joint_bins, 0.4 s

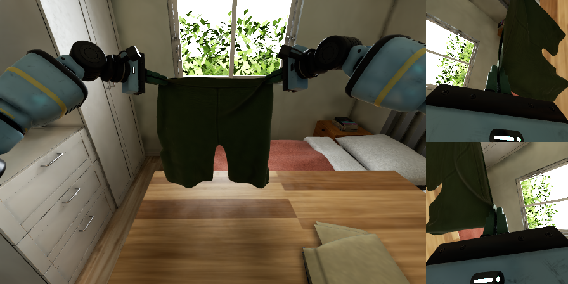R joints 124 29 -93 56 104 -38 98, 764 -184 508, 79 45 -42, 46 2 89, 3. L joints 113 25 -71 46 113 -48 76, 761 160 505, 66 -67 -34, -47 -1 -88, 3. Torso joints 482. Base. Head 0 30. Camera 149 0 629, 87 0 -50, 0 -100 0

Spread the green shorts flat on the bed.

125 145 115 164 111 144 157 0 119 149 111 169 128 147 146 1 127 128 128 128 128 128
